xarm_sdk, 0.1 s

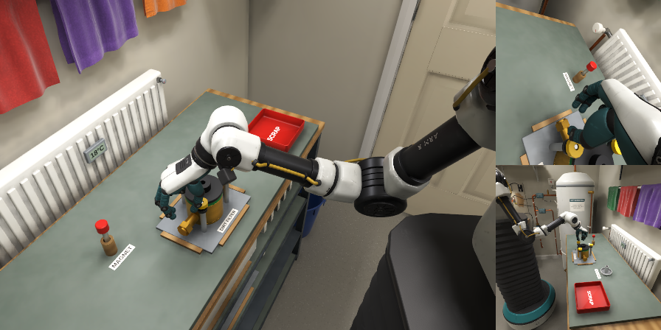R 499 -297 128, 0 0 -100, 97 26 0, 31, tips 13 26 124, 24 72 125, 6 71 125, -10 40 66, -22 39 60. Base. Camera 336 233 756, 3 -74 -67, -100 -6 2
arm.set_servo_cartesian([498.6, -297.2, 128.0, -180.0, -0.1, 105.0])
arm.set_gripper_position(271)
arm.move_thumb(13.2, 25.9, 123.7)
arm.move_index(23.8, 71.5, 125.1)
arm.move_middle(6.1, 71.5, 125.3)
arm.move_ring(-9.8, 40.1, 65.7)
arm.move_little(-21.5, 39.1, 59.8)
base.move(0.0, 0.0, 0.0)

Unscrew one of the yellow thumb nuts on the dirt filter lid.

arm.set_servo_cartesian([474.7, -305.5, 128.3, -180.0, -0.1, 104.9])
arm.set_gripper_position(292)
arm.move_thumb(15.3, 24.0, 123.6)
arm.move_index(23.7, 71.6, 125.1)
arm.move_middle(5.8, 71.6, 125.2)
arm.move_ring(-9.8, 40.1, 65.0)
arm.move_little(-21.2, 39.1, 59.3)
base.move(-0.1, -0.1, 0.0)
